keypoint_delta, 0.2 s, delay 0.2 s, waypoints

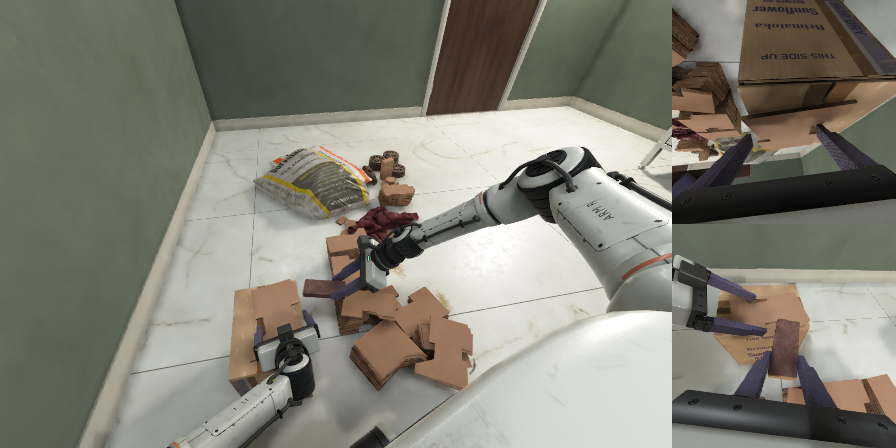R 2 640 442, -64 77 5, 7 0 100, 48. L -145 692 362, -28 63 73, -93 0 -36, 116. Head -30 42. Camera 990, 0 67 74, 100 0 0

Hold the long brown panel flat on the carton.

R500500500501499510499499490 L501500500525500508471500489
